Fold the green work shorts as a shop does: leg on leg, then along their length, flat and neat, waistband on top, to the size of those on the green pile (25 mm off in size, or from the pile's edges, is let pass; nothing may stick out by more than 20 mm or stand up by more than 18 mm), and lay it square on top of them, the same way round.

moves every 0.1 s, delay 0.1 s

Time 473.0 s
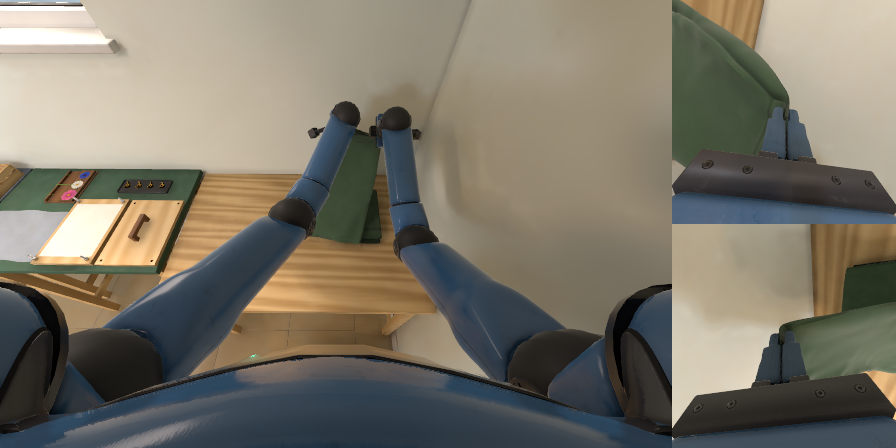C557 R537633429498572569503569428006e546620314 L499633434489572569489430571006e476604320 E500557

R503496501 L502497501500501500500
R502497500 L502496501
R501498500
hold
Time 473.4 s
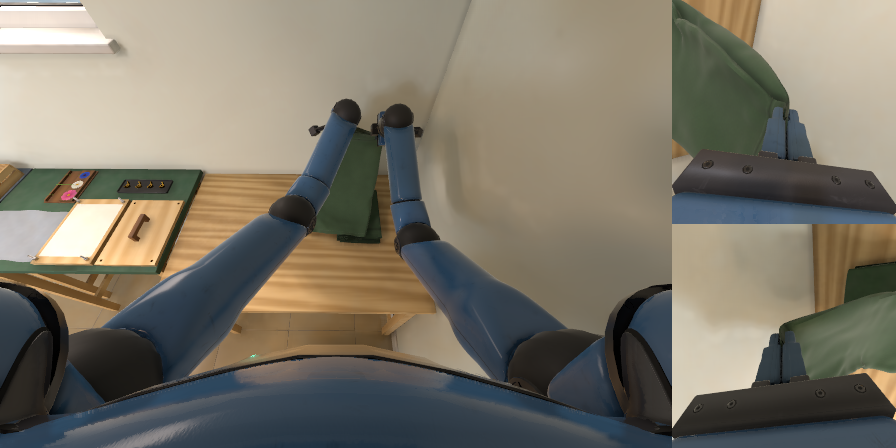C557 R537632429498572569503569428006e546620315 L500632434490572569490430571006e476602321 E500557

hold
hold
hold
hold
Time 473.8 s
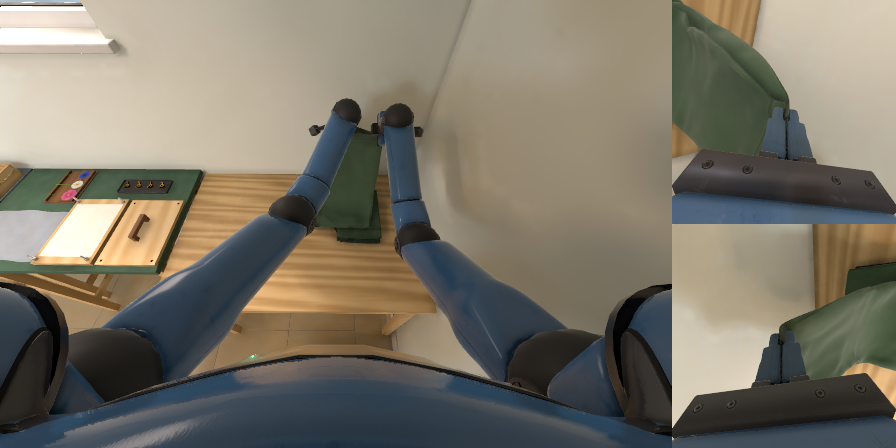C557 R537632429498572569503569428006e546620315 L500632434490572569490430571006e476602321 E500557

hold
hold
hold
hold
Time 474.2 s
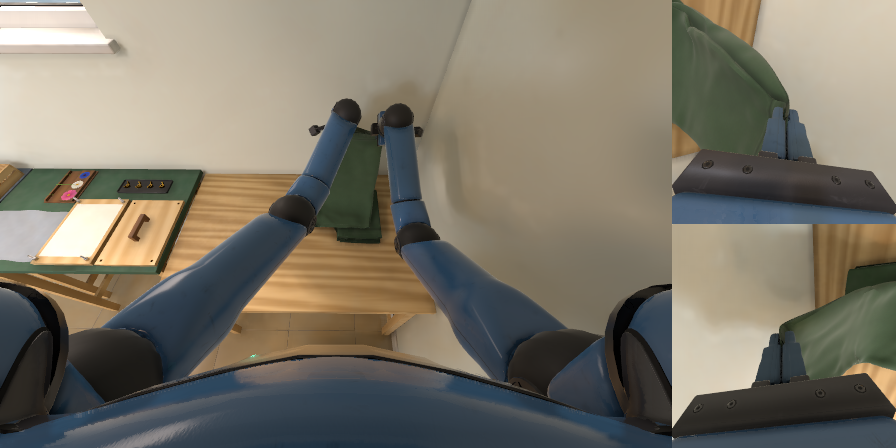C557 R537632429498572569503569428006e546620315 L500632434490572569490430571006e476602321 E500557

hold
hold
hold
hold
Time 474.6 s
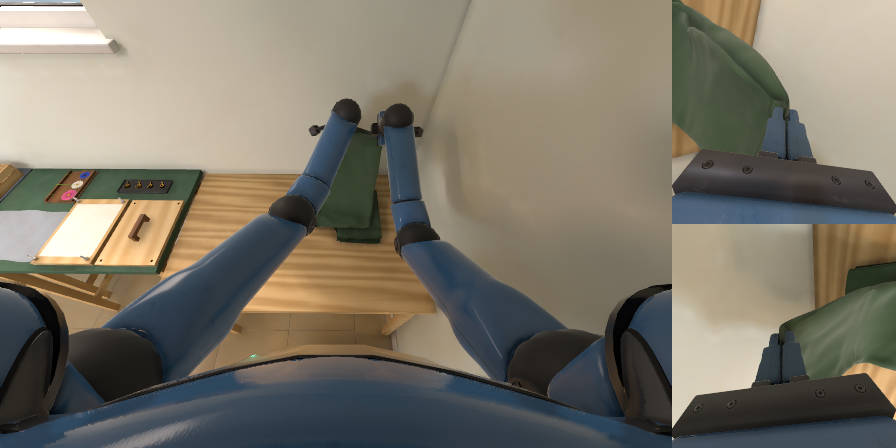C557 R537632429498572569503569428006e546620315 L500632434490572569490430571006e476602321 E500557

hold
hold
hold
hold
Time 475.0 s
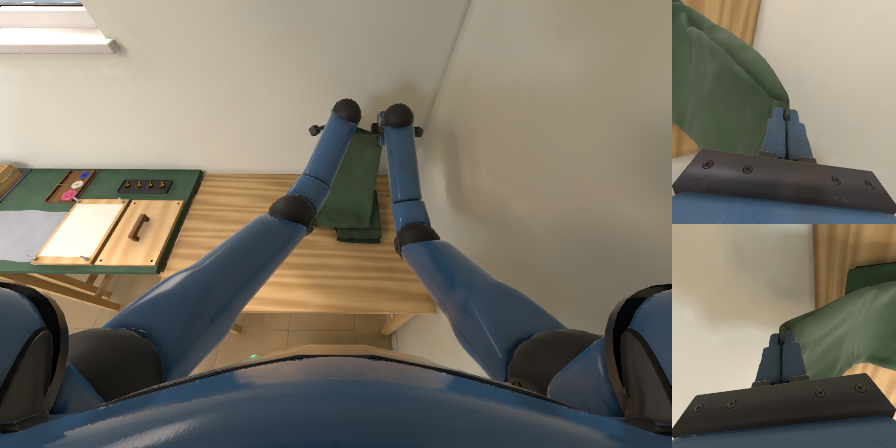C557 R537632429498572569503569428006e546620315 L500632434490572569490430571006e476602321 E500557

hold
hold
R500499501 L500499501500501500500
R501499503 L501499502
R501498504 L500499504500502500500
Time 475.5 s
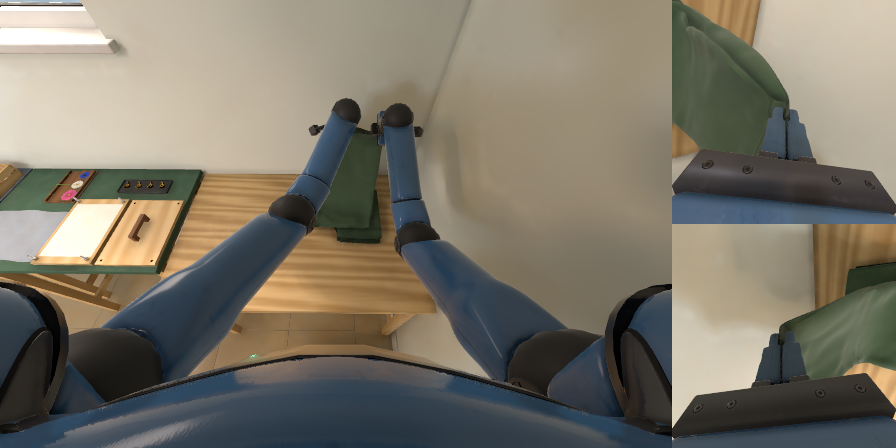C557 R537632430498572569503569428006e546619315 L500632435490572569490431571006e476602321 E500557

R501498505 L501499505
R501499505 L500498506500502500500
R501499505 L501498506500502500500
R501499505 L501499505500502500500
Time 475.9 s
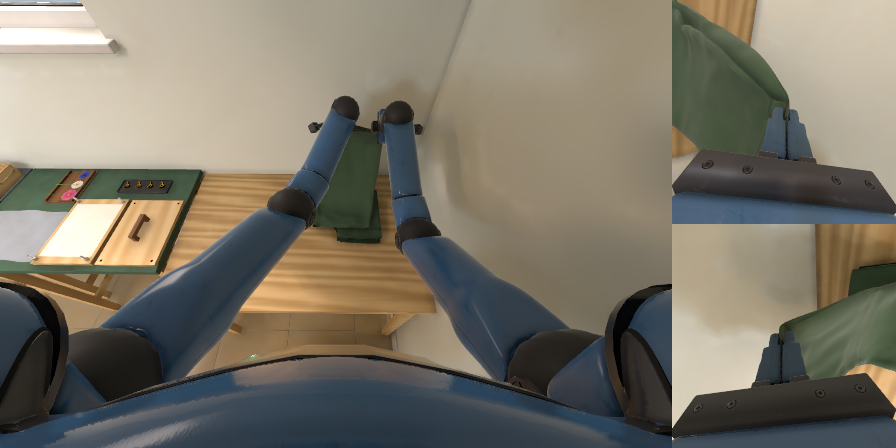C557 R538632432498572569503569428006e547617316 L501632437492572569492431572006e476599323 E500557

R501499505 L501499504500502500500
R500498504 L500498504501502500500
R500498502 L500498503501502500500
R500499501
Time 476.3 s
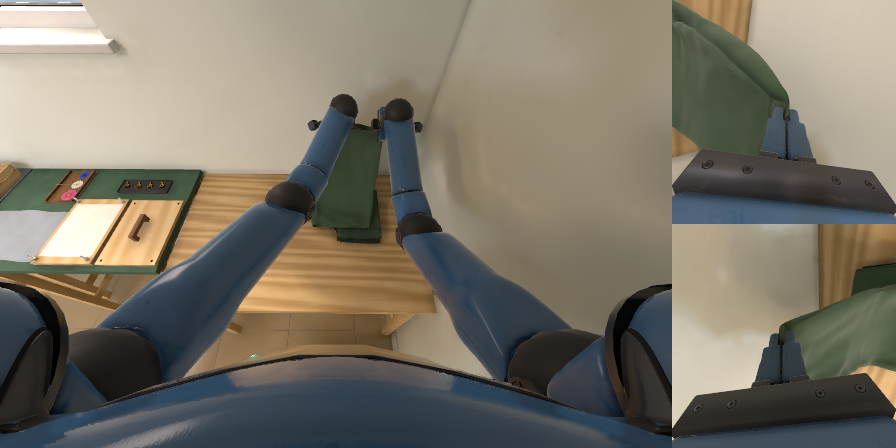C557 R538632435498572569503569428006e547615318 L501632440494572569494430572006e476596324 E500557

hold
hold
hold
hold
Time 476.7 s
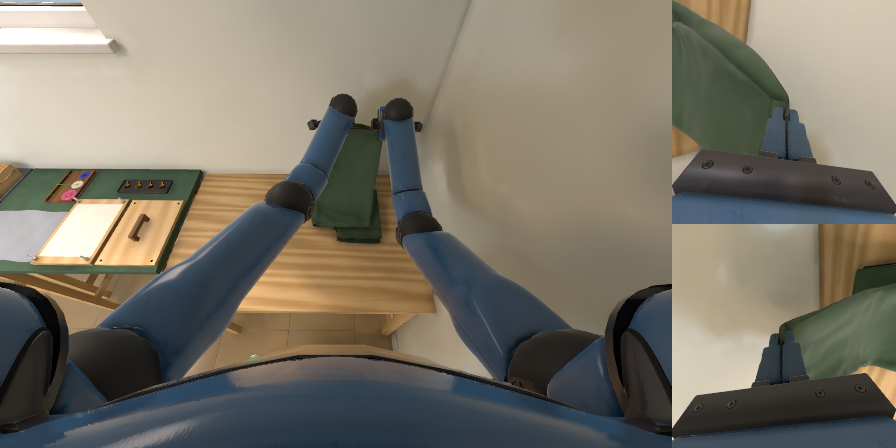C557 R538632435498572569503569428006e547615319 L501632440495572569494430572006e476595324 E500557

hold
R500499499
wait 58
R500498500 L500499500
L500498501500501501500
R500497501 L500497501
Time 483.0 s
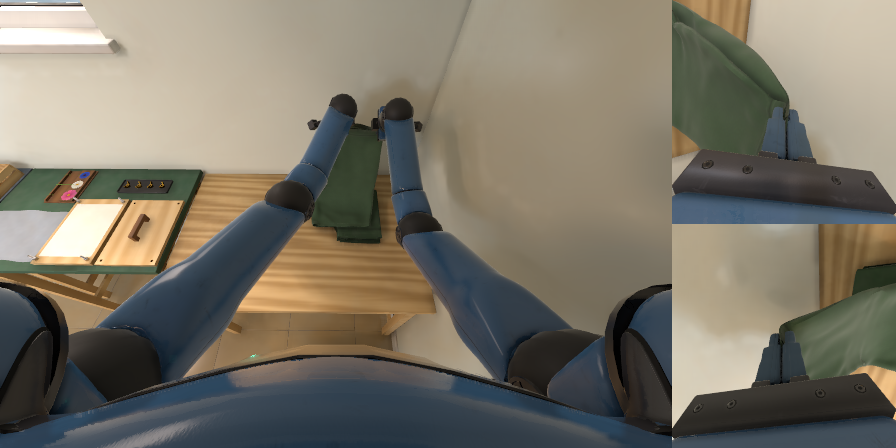C557 R538631435498572569503569428006e547615319 L501632440495572569495430572006e476595325 E500557

R501497501 L501496501
R501496501 L501496501
R501496501 L500496501500501500500
R500497501 L500497501
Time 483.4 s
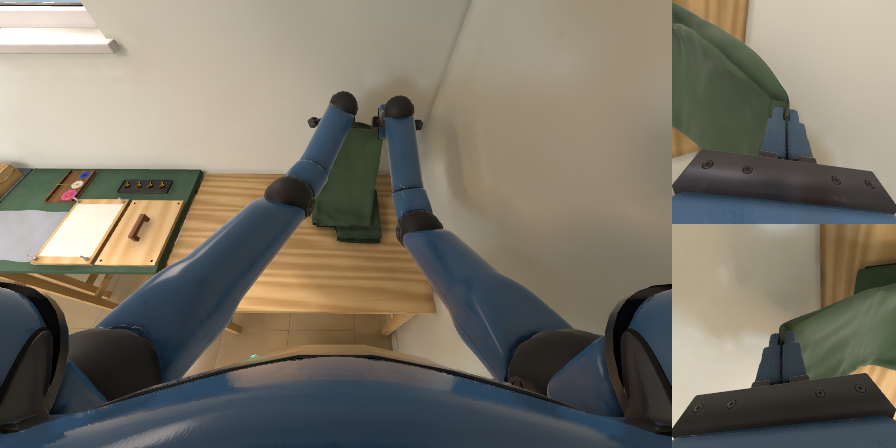C557 R538630436498572569503569428006e547614319 L501630441495572569495430572006e476593325 E500557

R500498501 L500497501
hold
hold
hold
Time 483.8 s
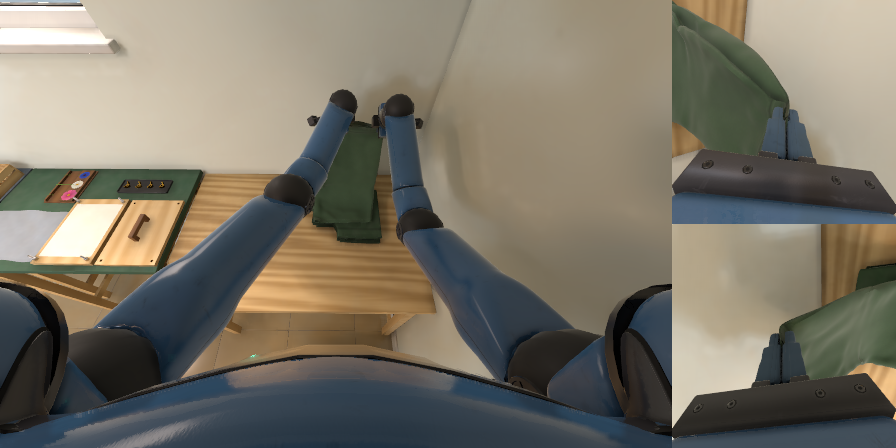C557 R539630436498572569503569428006e547613320 L501630441495572569496431572006e476592326 E500557

hold
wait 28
R500503498 L500503498
R500508497499500500500 L500508497499500500500
R501512497 L501512497
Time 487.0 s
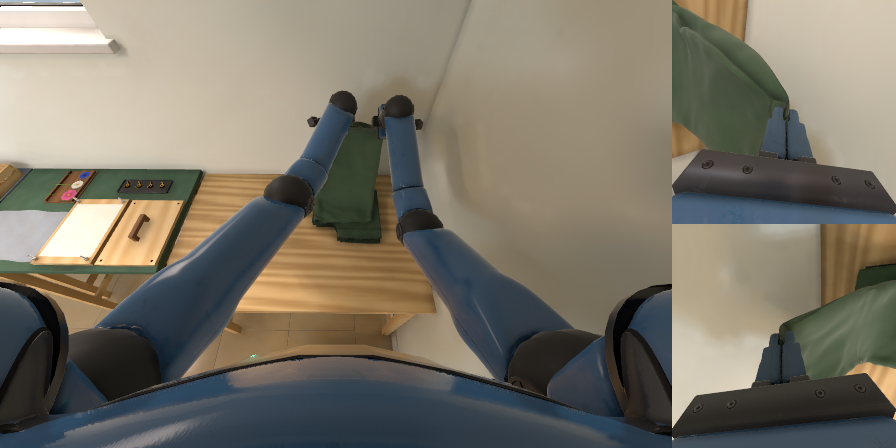C557 R539632436498572569503569428006e547614319 L501632441495572569496431572006e476593326 E500557

R501513497499500500500 L501513497499500500500
R501515496 L501515495499499500500
R501514495499500500500 L501515494499499500500
R501513494 L501514494499500500500
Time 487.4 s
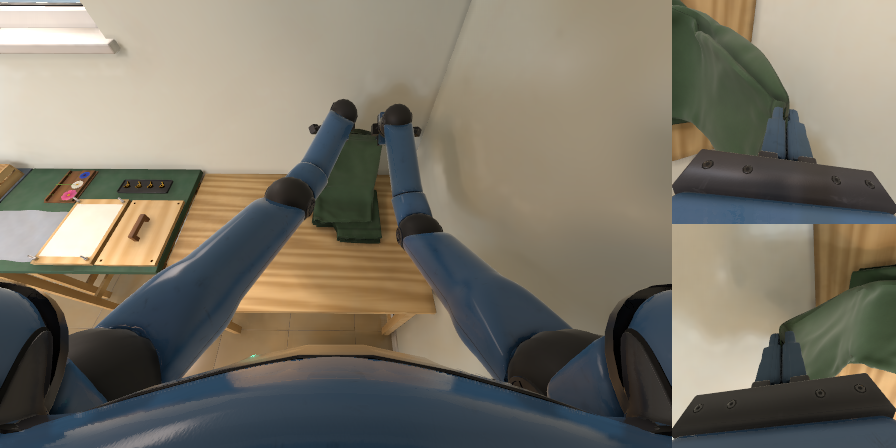C557 R539638434498574568503568427006e547616318 L502639439495574568495432573006e476594325 E500557

R501512494499500500500 L501512494499500500500
R501511493497500500500 L501511492498498500500
R501509491496500500500 L501510490496497500500
R501509489495500500500 L501509488495497499500
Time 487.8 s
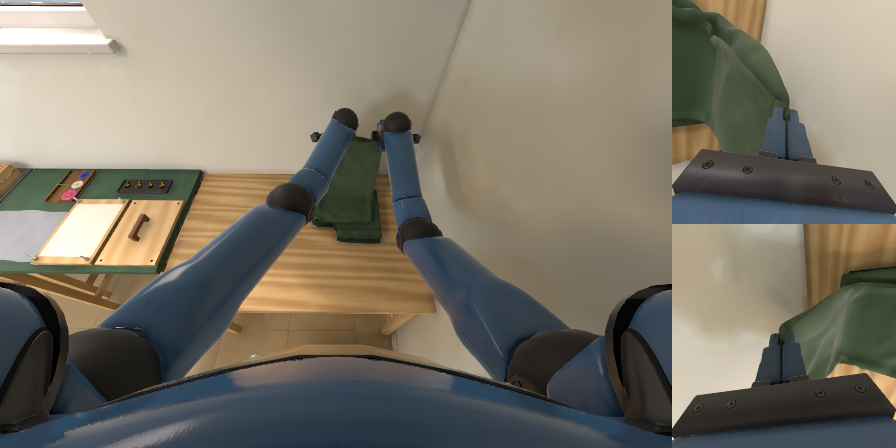C557 R539644432498576565503565424006e547618316 L502644436493576565493435576006e477596324 E500557

R502508487495500500500 L501508486495497499500
R502508485496500500500 L501508484495497500500
R501508484496500500500 L501507483496496500500
R501507484495500500500 L501508482496496499500
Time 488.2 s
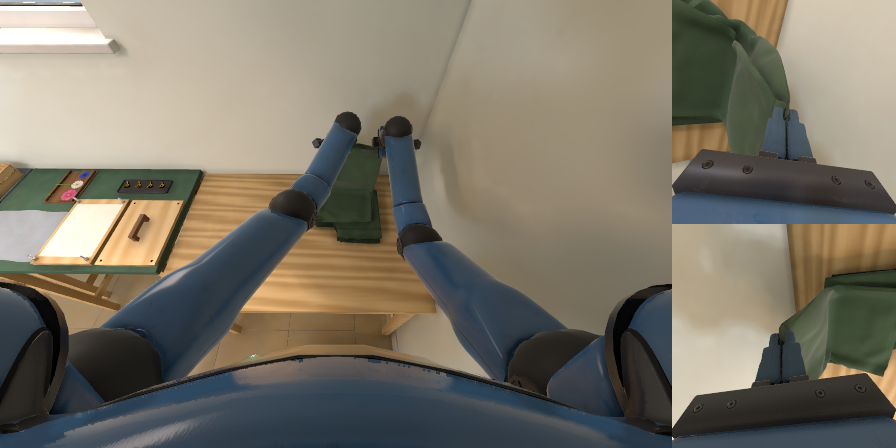C557 R540647426498580560503560420006e548620314 L503647431491580559489440579006e477599322 E500557

R501508484495500500500 L501508483495497499500
R501509483495500500500 L501509482495497499500
R501510482495500500500 L501511481495497499500
R501511481495500500500 L501512480495497500500
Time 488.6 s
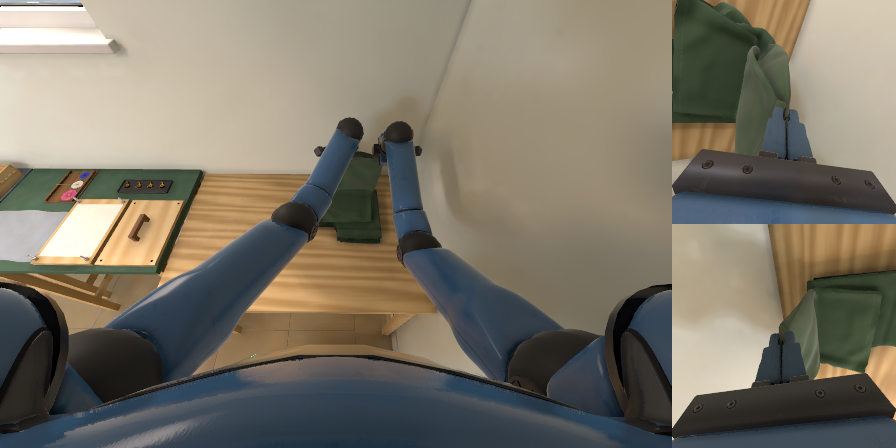C557 R540652418498584554503554416006e548625310 L503652422490584553483446583006e477607318 E500557

R501512480495500499500 L501511480495497500500
R501512480496501499500 L500511480496497499500
R500511481496500500500 L500511480496497499500
R500509484495500500500 L500509483495497499500
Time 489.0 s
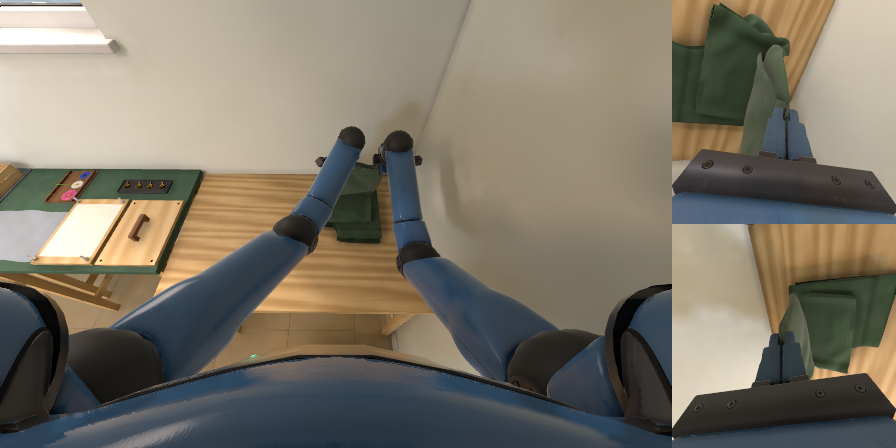C557 R541657410498588548503548412006e548629306 L503657413488588547479452585006e477613313 E500557

R500507488495500500500 L500507488495497499500
R500504493 L500504493
hold
hold
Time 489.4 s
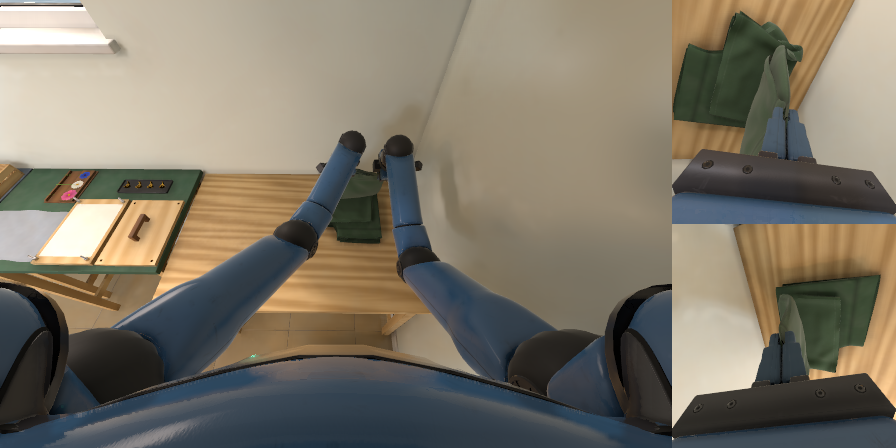C557 R541659407498590544503544410006e548630304 L504659410488590542476456587006e477614313 E500557

hold
hold
hold
hold
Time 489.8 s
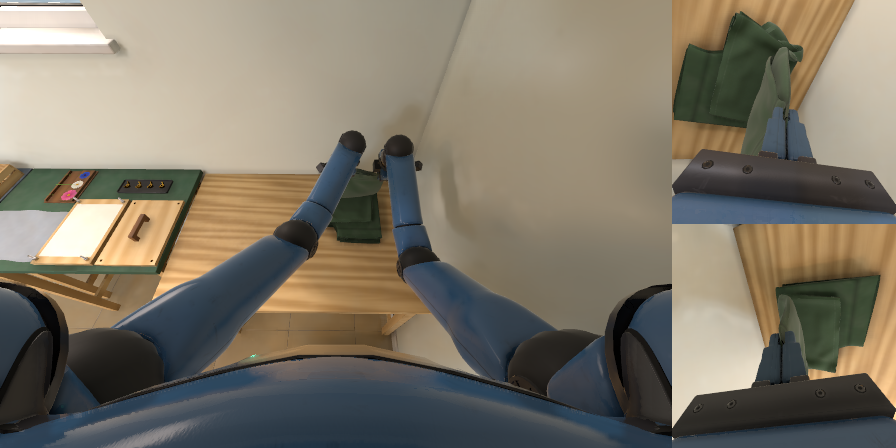C557 R541659407498590544503544410006e548630305 L504659410488590542476456587006e477614313 E500557

hold
hold
R500503497501500500500 L500504497502501500500
R500508493503500500500 L500509493504501500500
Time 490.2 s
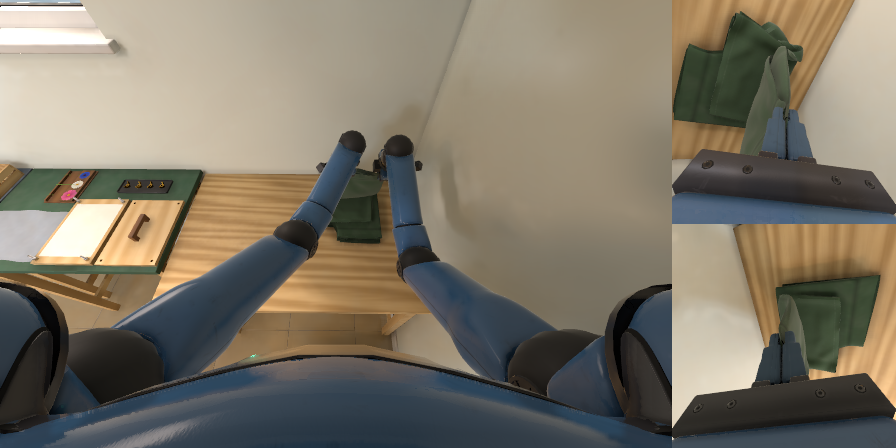C557 R541659407498590544503544410006e548630304 L504659410488590543477455586006e477614313 E500557

R500512490505500500500 L500512490504501501500
R500513489505500500500 L500512489504502501500
R500515488505500500500 L500514488505502501500
R500516488505500500500 L500516488505502501500
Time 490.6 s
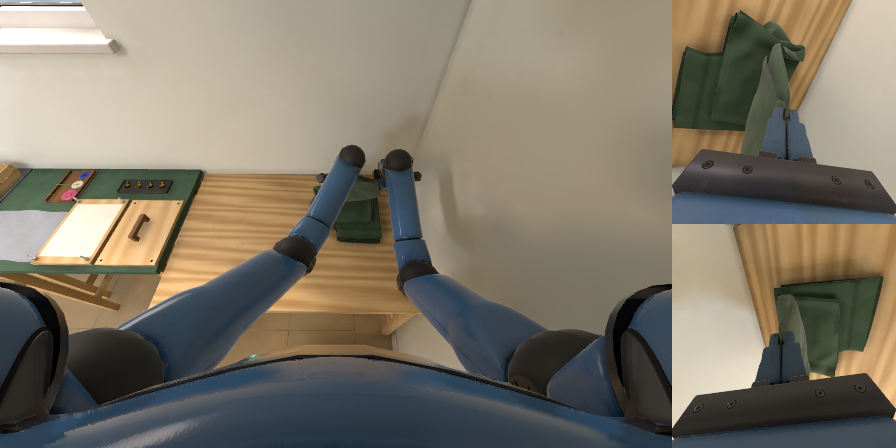C557 R541665403498586550503550414006e549635298 L504665406488587549479450584006e476621307 E500557

R500516489504500500500 L500517489504502501500
R500516489504500500500 L500517490504502501500
R500516489506500500500 L500517489505502502500
R500517489507500500500 L500517489507502502500
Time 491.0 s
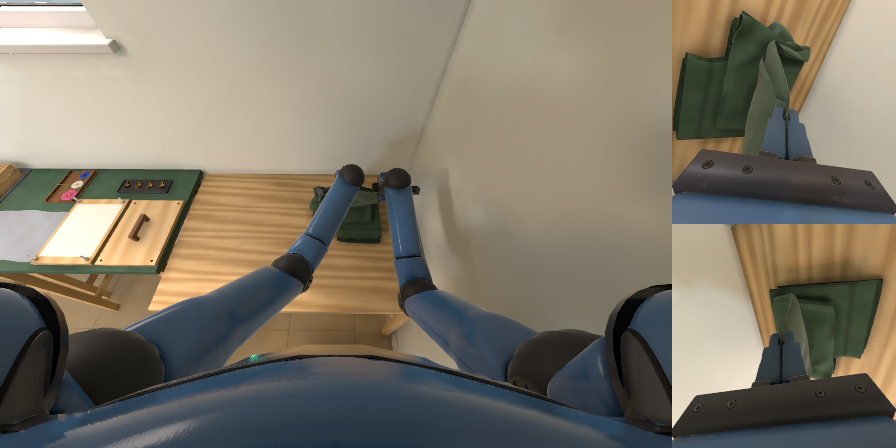C557 R541674397498582557503557418006e550642285 L504674400488582556483443580006e473631297 E500557

R500517489507500500500 L500517489507502501500
R500518489507500500500 L500517489507502501500
R500517490507500500500 L500517490507502501500
R500516491507500501500 L500516491507502501500
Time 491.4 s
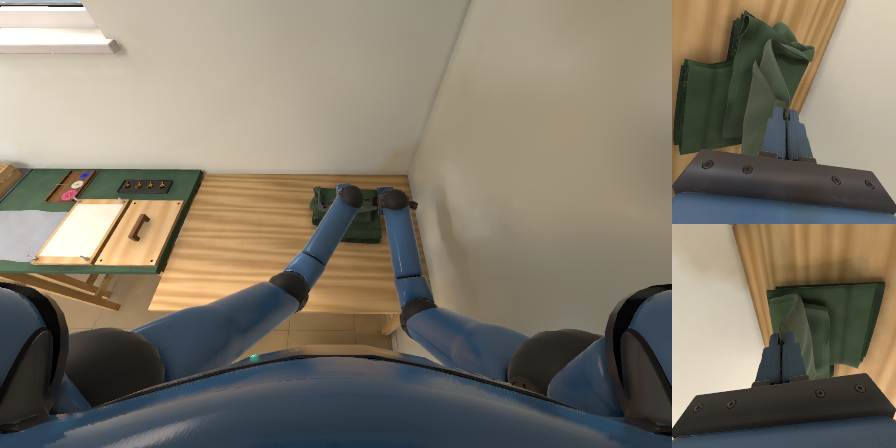C557 R541681393498577564503564424006e550646278 L504681397488576563486436575006e471636291 E500557

R500513493507500501500 L500513493507502501500
R501510495507501500500 L500510495507503502500
R500505497 L500505497
hold
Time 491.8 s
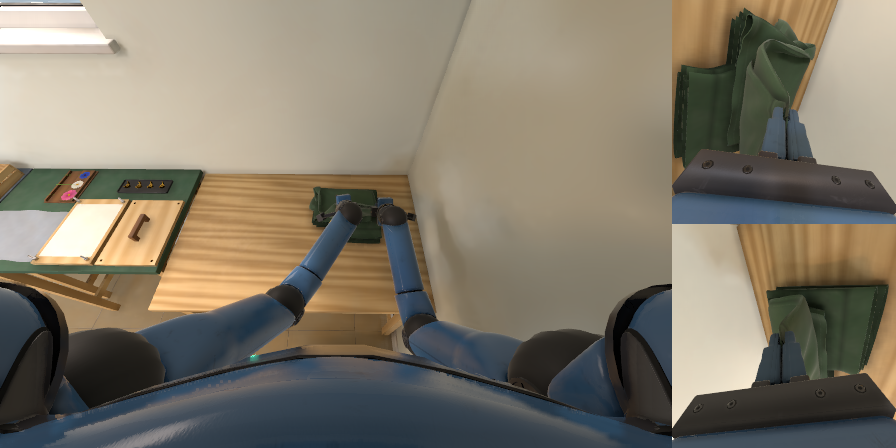C557 R541686390498570572502572430006e551649269 L504686394489570571491428569006e469640284 E500557

hold
hold
hold
hold
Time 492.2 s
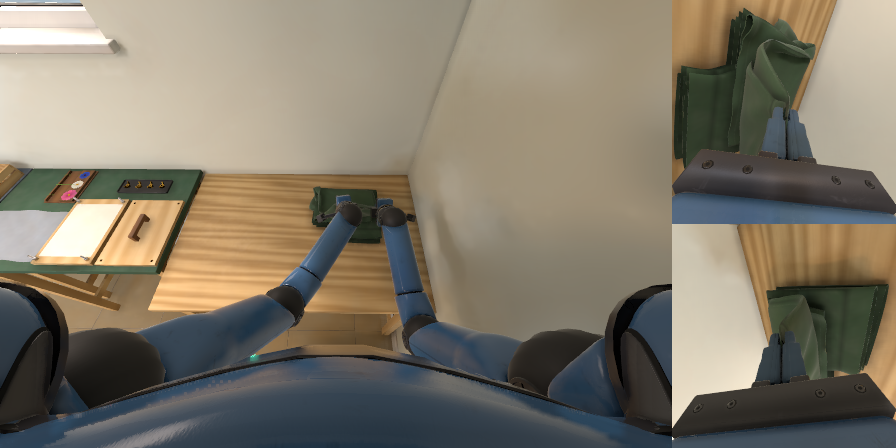C557 R541686390498570572502572430006e551649269 L504686394489570571490428569006e469640284 E500557

hold
hold
R500499499 L500500499
R500500498 L500500498 B501500500
R500500496 L500500497 B503500500
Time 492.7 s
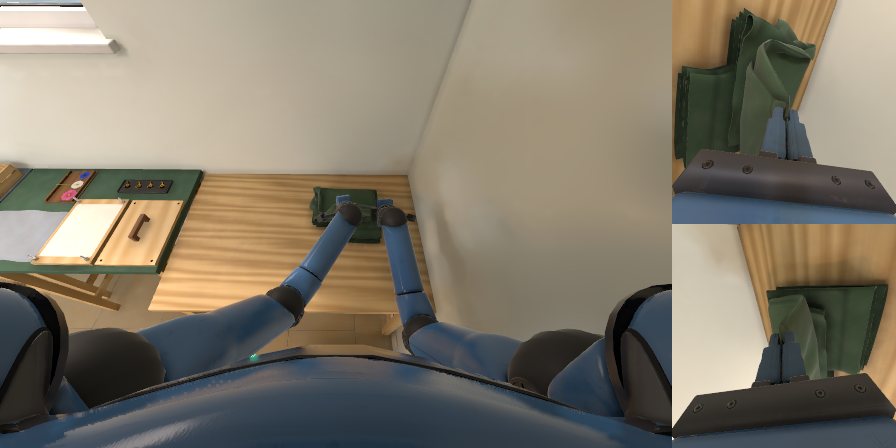C557 R541686390498570572502572430006e551649269 L504686394489570571490428569006e469640284 E500557

R500500495 L500499495 B505500500
R501500494 L500499494 B506500500
R501500493 L501500493 B507500500
R501499492 L501500491 B509500500
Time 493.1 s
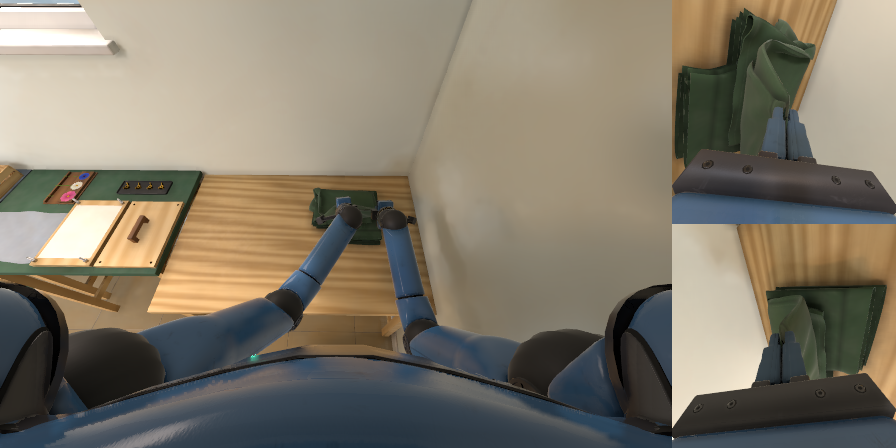C557 R541686388498570572502572430006e551649266 L504686391489570571490428569006e468641282 E500557

R500500490 L500500489 B511501500
R500500488 L500500489 B512501501
R500500487 L500500488 B512500501
R501500487 L500500487 B513500500
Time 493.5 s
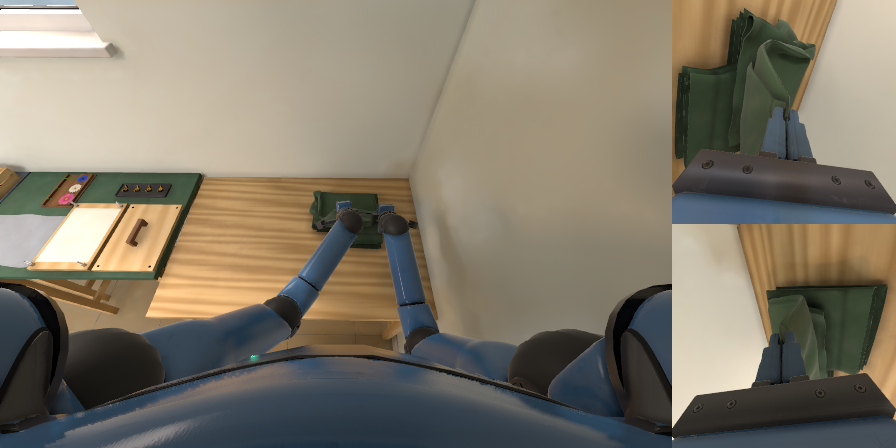C557 R542686382498570572502572430006e552651261 L504686386489570571490428569006e466644277 E500557

R501499486 L501499486 B514501500
R501499484 L502499485 B515501500
R501500484 L501500484 B515500500
R501500484 L500500484 B516500501
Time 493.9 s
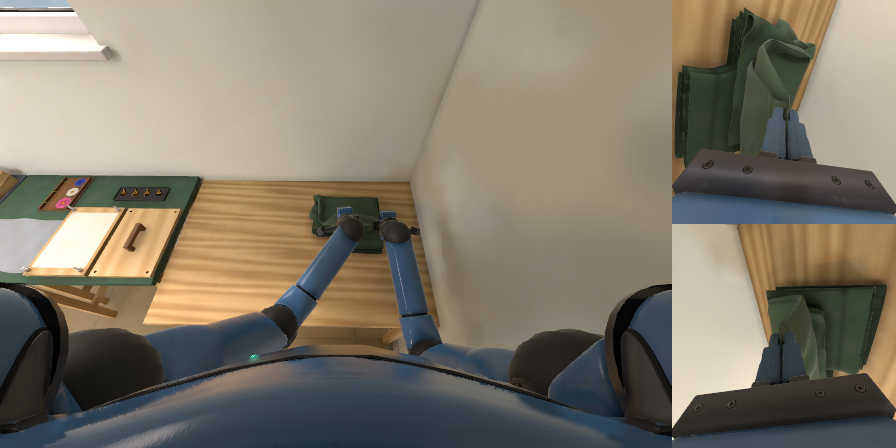C557 R542686376498570572502572430006e552651255 L505686380489570571490428569006e465645273 E500557

R501500484 L501499484 B516500501
R501500484 L501500483 B517500500
R501500483 L501500484 B516501500
R500499484 L501500484 B516501500
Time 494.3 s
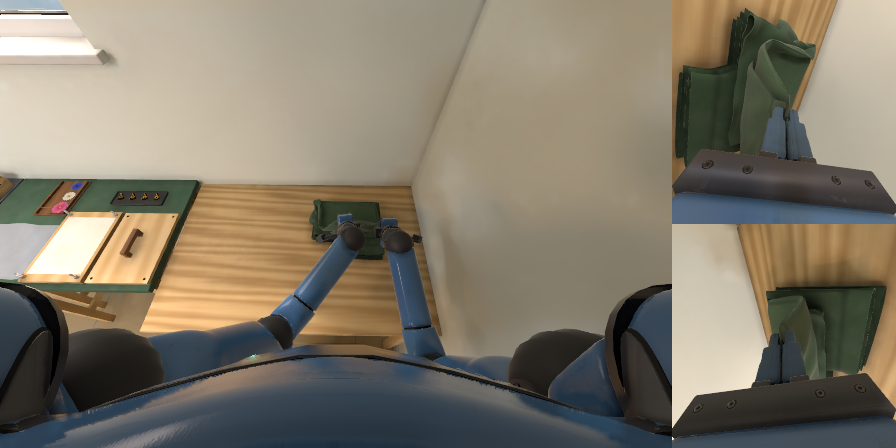C557 R542686369498570572502572430006e553652248 L505686373489570571491428569006e463647267 E500557

R500499484 L500500484 B516500500
R501500484 L500500484 B516500501
R501500485 L502499486 B515501501
R501500486 L501500486 B514501500
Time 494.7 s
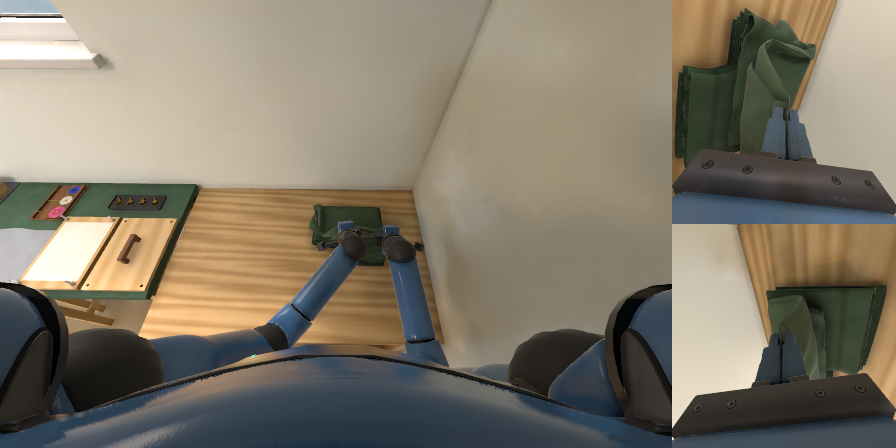C557 R543686362498570572502572430006e554652241 L505686366489570571491428569006e460649263 E500557

R501499487 L500500487 B513500500
R500499488 L500499487 B512500500
R500500488 L501499489 B511500500
R501500489 L501499490 B509500500
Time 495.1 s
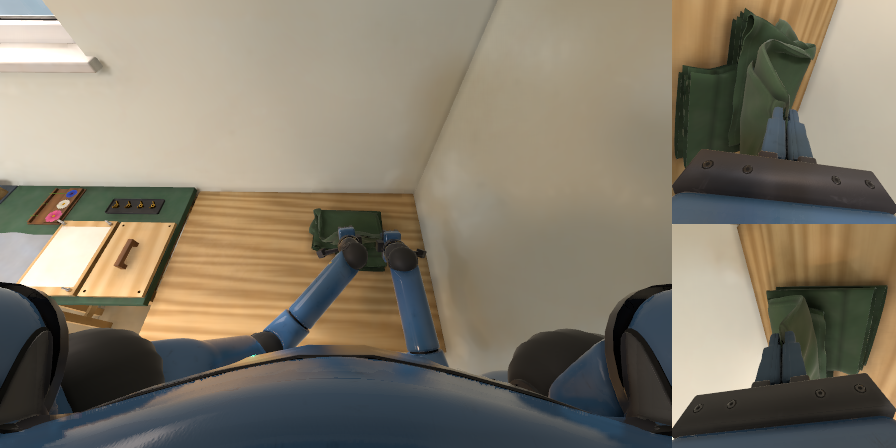C557 R543686357498570572502572430006e555651235 L506686360489570571491428569006e458650259 E500557

R501499491 L500500491 B508500501
R500499493 L500500492501501500500 B507501501
R500500494 L500499495 B506500500
R500500496 L500499497 B504500500
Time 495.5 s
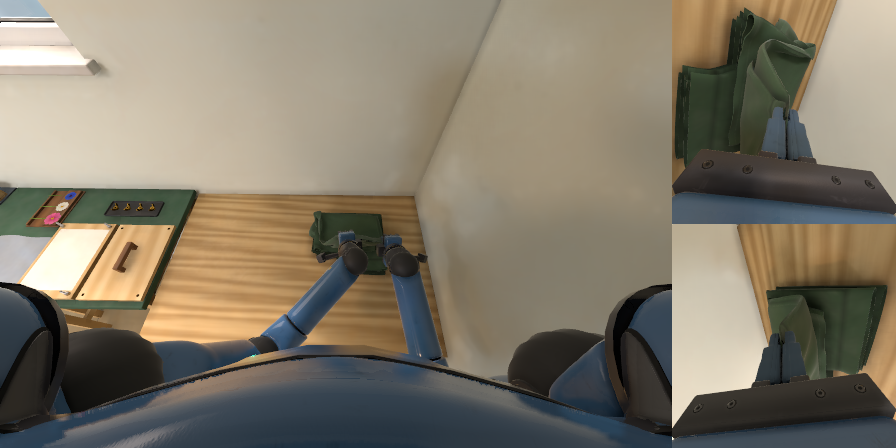C557 R543686353498570572502572430006e555651232 L506686357490569572491428569006e456651257 E500557

R500499497 L500500497
B501500500
hold
hold
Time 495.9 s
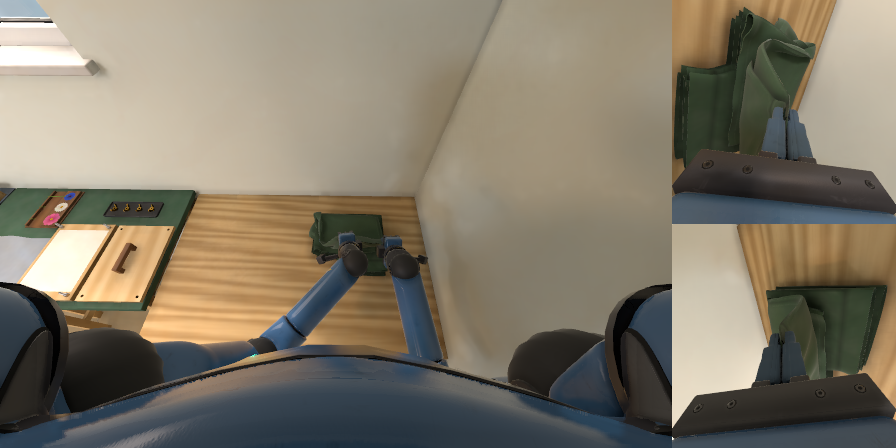C557 R543686352498570572502572430006e556651231 L506686356490569572491428569006e456651257 E500557

hold
hold
hold
R500489504498500500500 L500489504498500500500
R500478509496500500500 L500477509496501499500
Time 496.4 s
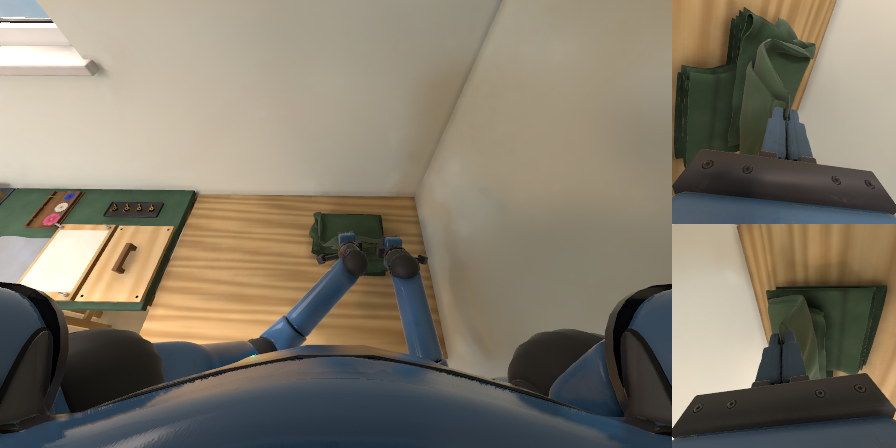C557 R543684353498571571502571429006e555651233 L506684357490570571491429569006e457650258 E500557

R499469513496500500500 L499469513496501499500
R499464516496500500500 L499464516496501500500
R499461518496500500500 L499461518495501500500
R499461518495500500500 L499460518495501499500
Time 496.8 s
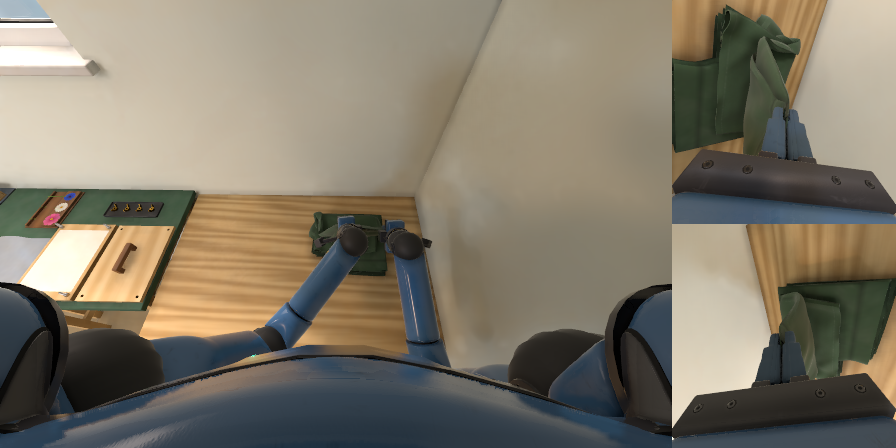C557 R543671358498574567502567426006e554652242 L506671362492574567492433574006e460649263 E500557

R500463517495500500500 L499463518495500499500
R500466517496500500500 L500466518496500500500
R500470518 L500469518499501500500
R500473518501500500500 L500472518501502500500
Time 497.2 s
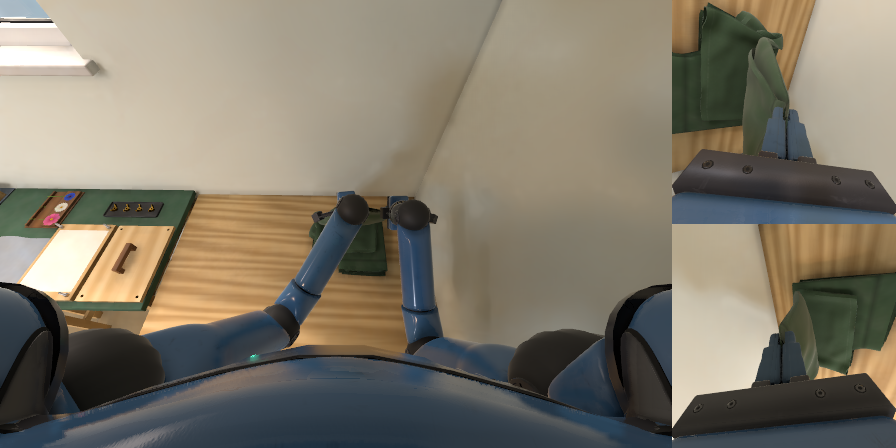C557 R543654367498579562502562421006e551650263 L505654371494578562492438578006e467644276 E500557

R500474518503500500500 L500475518502502500500
R500475518 L499476518503501501500
R500477518502500500500 L500477519503502501500
R500479517503500500500 L501479519502502500500
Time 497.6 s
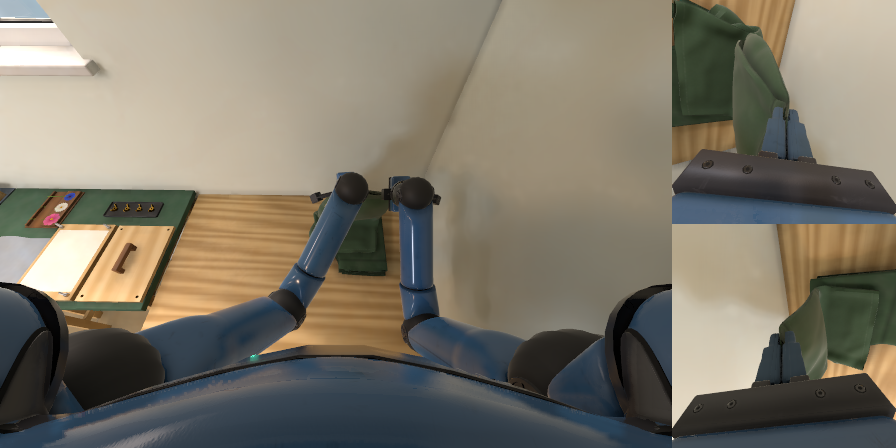C557 R543644376498577564502564423006e551647275 L505644380495576565495435576006e471640284 E500557

R501482517503500500500 L500481518502502500500
R501483516503501500500 L500484516503502500500
R501485515 L501486515
R501487514 L502487515502501500500
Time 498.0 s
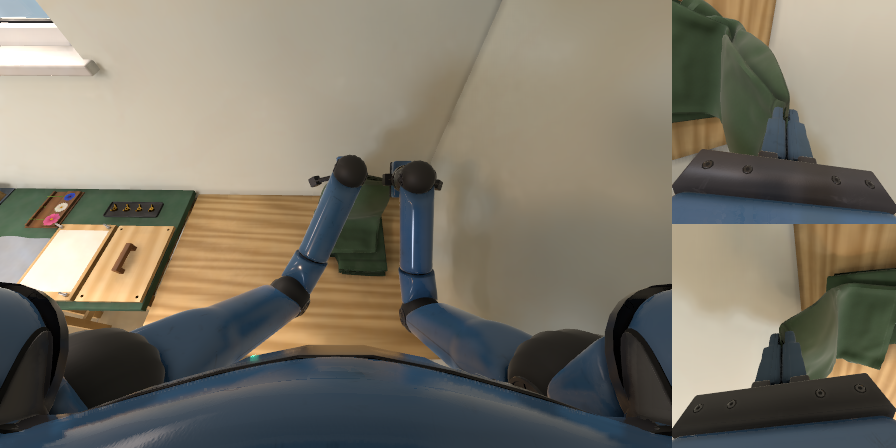C557 R543637383498574567502567426006e550644282 L506637387497574567496433574006e472636290 E500557

R501488514502500500500 L502487515502502500500
R501488514 L501488515501502500500
R502490513 L501490513501502500500
R502491512501500500500 L502491512502502500500
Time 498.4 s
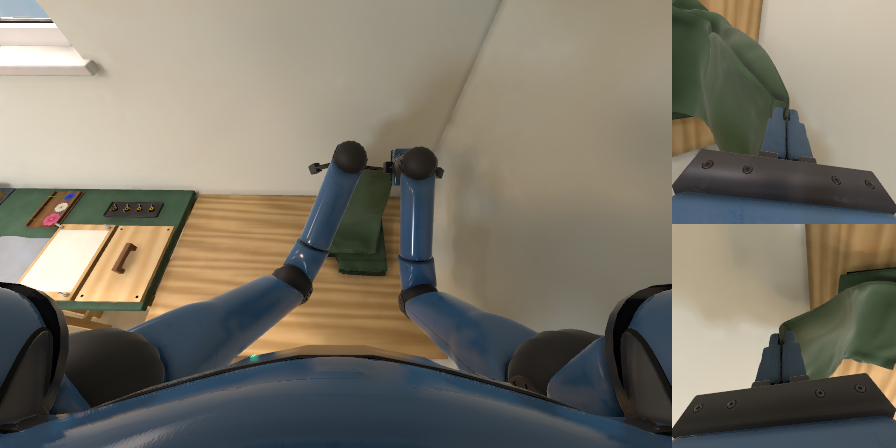C557 R543632389498573568502568427006e550642287 L506632393498573568498432573006e474633294 E500557

R501493509502500500500 L501494510502502500500
R501495507 L501494508
R502496505 L501497506501501500500
R502497504 L502498504
